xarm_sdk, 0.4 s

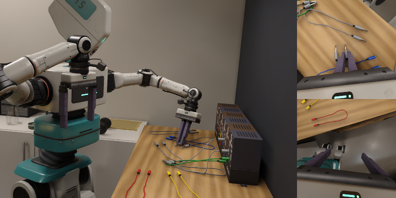R 280 -220 244, 0 0 -100, 0 -100 0, 128. L 361 483 16, -8 -33 -94, -97 23 0, 12. Base. Camera 1070 -1148 552, -48 86 -18, 87 50 6
right.set_servo_cartesian([279.8, -220.0, 243.7, -180.0, 0.0, 0.0])
right.set_gripper_position(850)
left.set_servo_cartesian([360.9, 483.4, 16.4, 179.8, -20.2, -103.0])
left.set_gripper_position(82)
base.move(0.0, 0.0, 0.0)

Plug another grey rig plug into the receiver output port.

right.set_servo_cartesian([279.7, -220.0, 243.8, -180.0, 0.0, 0.0])
left.set_servo_cartesian([347.5, 510.4, 74.5, 179.9, -20.0, -89.2])
left.set_gripper_position(2)
base.move(-0.1, 0.0, 0.0)
